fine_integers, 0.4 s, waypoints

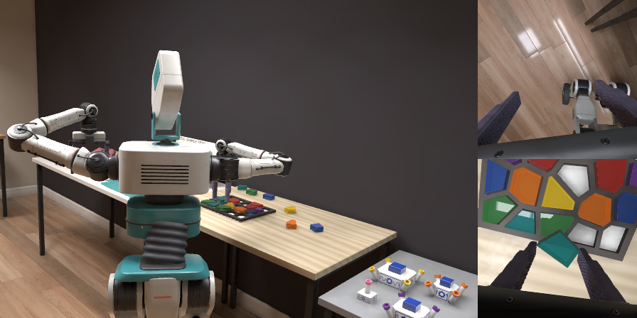R 396 -269 84, 1 0 -100, -76 -65 -1, 70. L 320 320 227, 0 0 -100, 24 -97 0, 128. Base. Camera -1549 9 656, 97 -18 -19, -17 -98 5
39568,-26938,8409,-28508,13115,-115,6986,31992,31966,22693,31151,3818,33,12800,0,0,0

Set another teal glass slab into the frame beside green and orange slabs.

36627,-31065,6814,-30670,6926,38,6240,31969,31977,22703,31166,3820,46,12800,2,0,0
